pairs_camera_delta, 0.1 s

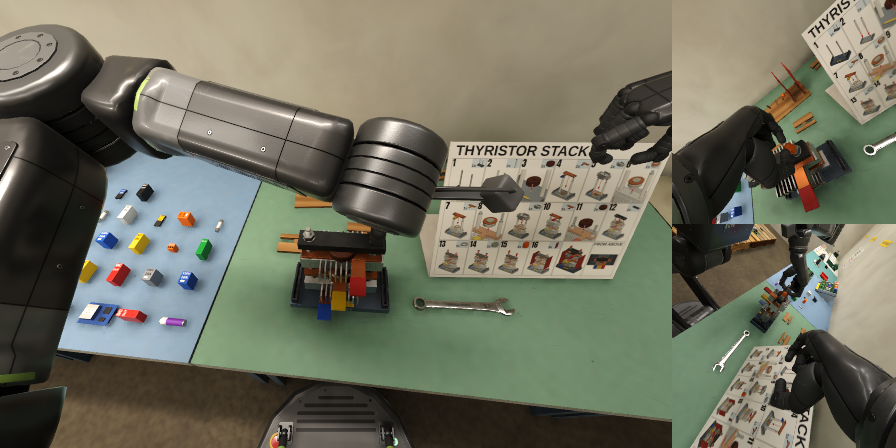R 401 -86 381, 0 62 79, -100 0 0, 17, tips 17 25 107, 17 69 108, 6 44 75, -10 40 66, -21 39 59. L 62 8 415, 0 62 78, -7 78 -62, 3, tips 17 -33 107, 19 -58 108, 7 -44 74, -10 -40 66, -21 -39 60. Base. Head 0 48. Camera 564, 0 -62 -79

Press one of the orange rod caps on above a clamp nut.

R: position x=+0 y=+0 z=+0 rotation rx=-0.1 ry=+0.0 rz=+0.0 grip=+1 thumb thumb_x=+1 thumb_y=-1 thumb_z=+0 index index_x=+0 index_y=+0 index_z=+0 middle middle_x=+0 middle_y=+0 middle_z=+0 ring ring_x=+0 ring_y=+0 ring_z=-1 little little_x=+0 little_y=+0 little_z=+0 | L: position x=+0 y=+0 z=+0 grip=-3 thumb thumb_x=+0 thumb_y=-2 thumb_z=+0 index index_x=+0 index_y=+5 index_z=+0 middle middle_x=+0 middle_y=+0 middle_z=+0 ring ring_x=+0 ring_y=+0 ring_z=+0 little little_x=+0 little_y=+0 little_z=+0 | base forward=+0 left=+0 turn_left=+0.0 | head pan=+0.1 tilt=+0.0
